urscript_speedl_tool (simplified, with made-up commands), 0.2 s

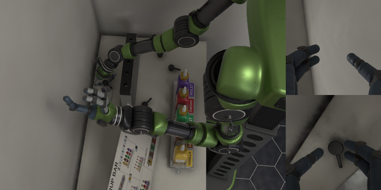R -218 1503 764, -14 99 7, 79 7 61, 37, tips 0 -27 145, 12 27 146, -12 27 146. L -187 813 363, -47 -88 1, -88 47 3, 50, tips 0 34 146, 12 -33 147, -12 -33 147. Base. Camera 1548, -1 91 41, 100 1 0

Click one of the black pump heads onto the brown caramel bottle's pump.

right: speedl(in_tool([-0.006, 0.006, 0.040, 0.00, 0.00, 0.00]), a=5)
right: rq_move(168)
right: set_thumb([0.000, -0.021, 0.006])
right: set_index([0.000, 0.012, 0.003])
right: set_middle([0.000, 0.011, 0.000])
left: speedl(in_tool([0.000, 0.002, 0.000, 0.00, 0.00, 0.00]), a=5)
left: rq_move(153)
left: set_thumb([0.000, 0.000, 0.000])
left: set_index([0.000, 0.000, 0.000])
left: set_middle([0.000, 0.000, 0.000])
set_base([0.000, 0.000, 0.00])
